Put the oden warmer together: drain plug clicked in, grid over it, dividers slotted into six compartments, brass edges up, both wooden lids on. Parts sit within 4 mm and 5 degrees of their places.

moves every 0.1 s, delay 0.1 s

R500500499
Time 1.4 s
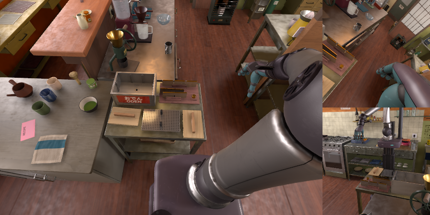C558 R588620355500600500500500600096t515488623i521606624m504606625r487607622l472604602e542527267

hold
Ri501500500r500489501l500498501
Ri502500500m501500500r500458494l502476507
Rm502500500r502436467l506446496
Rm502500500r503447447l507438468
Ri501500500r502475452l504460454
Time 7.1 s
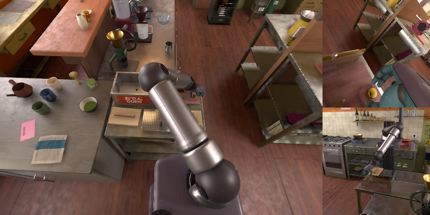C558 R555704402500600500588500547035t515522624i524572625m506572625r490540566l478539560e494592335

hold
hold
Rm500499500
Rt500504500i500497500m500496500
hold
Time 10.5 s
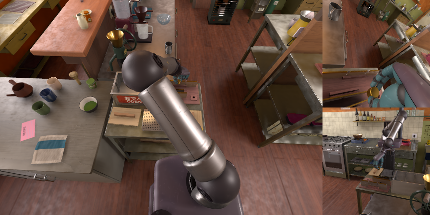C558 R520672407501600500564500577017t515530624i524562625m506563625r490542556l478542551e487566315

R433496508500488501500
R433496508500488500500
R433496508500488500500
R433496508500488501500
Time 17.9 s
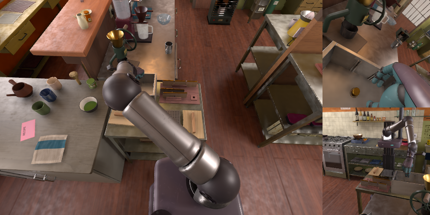C558 R461677409500600500522500598037t515521625i523573625m506573625r490540566l478539560e476576309

R536495443500494500500
R537503441500494500500
R536508441499494500500
R537509441499494500500
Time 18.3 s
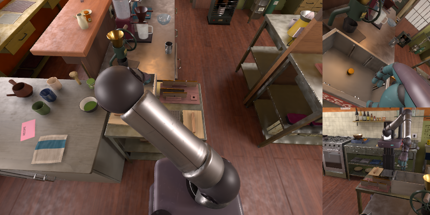C558 R472673391500600501514499599037t515521625i523573625m506573625r490540566l478539560e479561298

R537509442499495500500
R537509442500495500500
R536509442500495500500
R536510442500495500500
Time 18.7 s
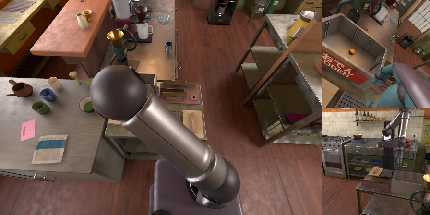C558 R484676372500600500508500600037t515521625i523573625m506573625r490540566l478539560e482554291

R535513445500495500500
R532519449500495500500e491507494
R526523460e485516501
R516524474499498500500e482521506
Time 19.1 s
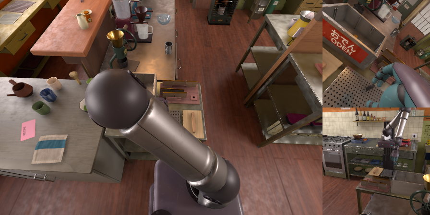C558 R496680354500600501502499600037t515521625i523573625m506573625r490540566l478539560e482552286

R508519487e486518508
Re492511506
R502504499
hold
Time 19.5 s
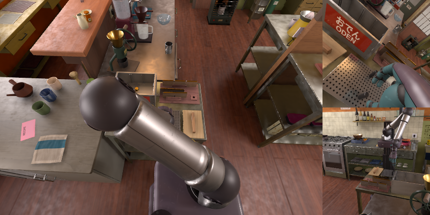C558 R500687347500600500500500600037t515521625i523573625m506573625r490540566l478539560e477558288

hold
hold
R500505500t500505500i500495500m500495500
R500512500
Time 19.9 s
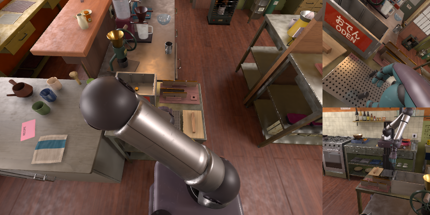C558 R500688347500600500500500600037t515521625i523573625m506573625r490540566l478539560e477558289

R500521500i500495500m500495500
R501526500t500505499m500498499l501500499
R501529500t500501500m500499500l501500500
R501529499
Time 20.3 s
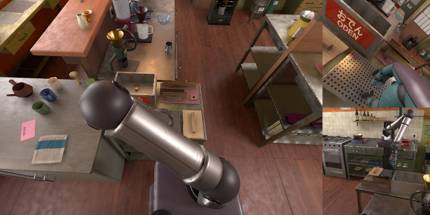C558 R499696347500600500500500600025t515527624i523568625m506568625r490540566l479539559e472567293

R501526499
R501521499
R501513499
hold
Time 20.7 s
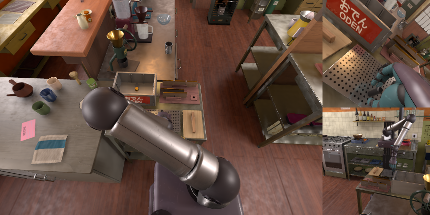C558 R500703347500600500500500600026t515526625i523567625m506568625r490540566l479539560e468574296

R501501499
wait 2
Rt500505500i500495500m500495500
hold
Rt500505500i500495500m500495500
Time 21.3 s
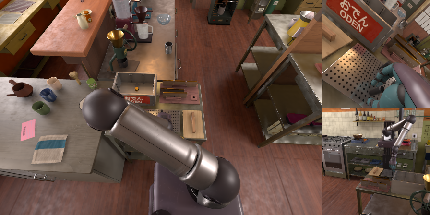C558 R500704347500600500500500600025t515527625i523567626m506567625r490540566l479539560e468576296

Rt500505500i500494500m500495500
Rt500505500i500495500m500495500
Rt500505500i500494500m500495500
Rt500501500i500494500m500494500
